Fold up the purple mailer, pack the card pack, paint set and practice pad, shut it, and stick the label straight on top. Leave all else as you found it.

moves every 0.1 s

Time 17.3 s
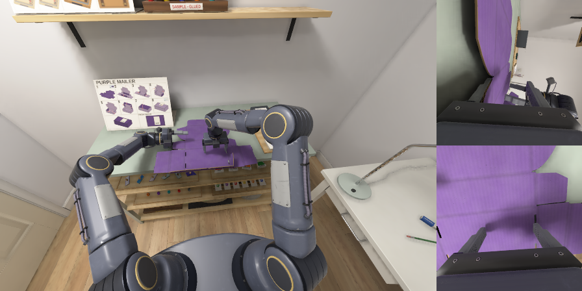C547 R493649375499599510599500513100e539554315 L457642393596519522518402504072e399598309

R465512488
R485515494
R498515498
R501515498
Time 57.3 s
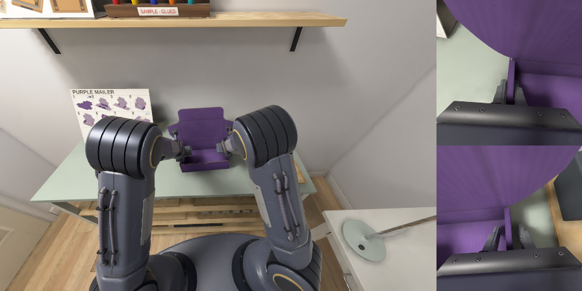C547 R510650380494580559599500511045e520544295 L453651373494581558599500510013e462543288

R501499499500500500540
R500499499500500500538
hold
hold
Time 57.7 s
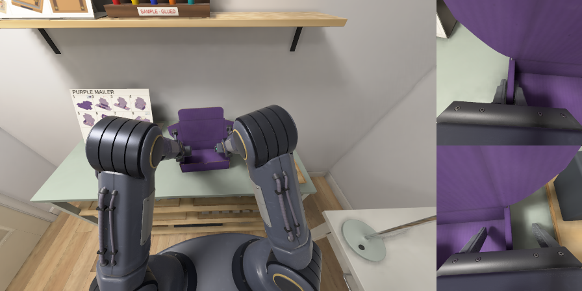C547 R510650380494580559599500511095e520544295 L453651373494581559599500510013e462543288

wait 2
R500498499
R501483488496500499500 L500501499
R503463474490500499500 L500502499
R506455468487496498500 L500502499
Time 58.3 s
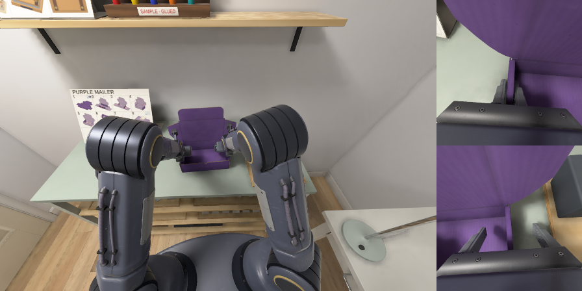C547 R510644375494584554599500511097e523539288 L453651373494581558599500510013e462544288

R511459469486491496500
R517474475489483493500
R523485481491475492500
R527493484492470492500
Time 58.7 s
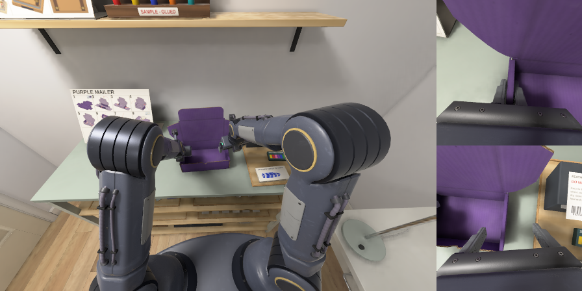C547 R516632365491592538594495533097e539533281 L453651373494581558599500510013e462544288

R528494485493469492500
R528494484494468492500
R528494485494468492500
R529495485494469492500
